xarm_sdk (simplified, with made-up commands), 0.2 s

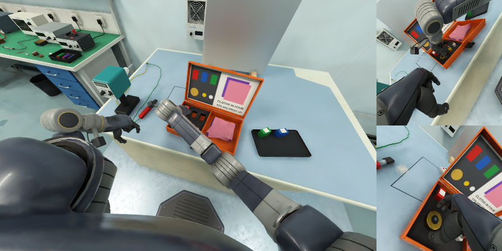R 501 186 58, 1 0 -100, 99 -15 1, 64, tips 15 6 125, 24 85 125, 6 86 125, -10 40 61, -22 40 55. L 298 339 142, 0 0 -100, -90 43 0, 33, tips 15 -14 124, 15 -80 126, 7 -44 74, -10 -40 66, -22 -39 59. Base. Camera 101 22 616, 55 16 -82, 28 -96 0
right.set_servo_cartesian([500.7, 186.0, 57.5, 179.5, 0.1, 81.6])
right.set_gripper_position(570)
right.move_thumb(15.2, 6.5, 124.6)
right.move_index(23.8, 85.4, 125.3)
right.move_middle(6.4, 86.3, 125.4)
right.move_ring(-9.8, 40.4, 61.2)
right.move_little(-21.8, 40.0, 55.0)
left.set_servo_cartesian([298.4, 339.3, 142.1, 179.9, -0.2, -115.2])
left.set_gripper_position(296)
left.move_thumb(15.4, -13.6, 124.0)
left.move_index(15.1, -80.2, 125.8)
left.move_middle(6.6, -43.8, 74.4)
left.move_ring(-9.9, -39.9, 66.2)
left.move_little(-21.6, -39.0, 59.4)
base.move(0.0, 0.0, 0.0)

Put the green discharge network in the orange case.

right.set_servo_cartesian([504.9, 160.7, 89.0, 179.5, 0.2, 79.1])
right.set_gripper_position(572)
right.move_thumb(15.3, 6.7, 124.6)
right.move_index(23.7, 85.9, 125.2)
right.move_middle(6.3, 86.7, 125.4)
right.move_ring(-9.8, 40.4, 63.2)
right.move_little(-21.7, 39.1, 58.2)
left.set_servo_cartesian([298.4, 339.3, 142.2, 179.9, -0.1, -115.2])
left.set_gripper_position(298)
left.move_thumb(15.3, -13.8, 124.0)
left.move_middle(6.6, -43.1, 73.7)
left.move_ring(-9.9, -39.8, 66.3)
left.move_little(-21.4, -39.0, 59.5)
base.move(0.0, -0.1, 0.0)
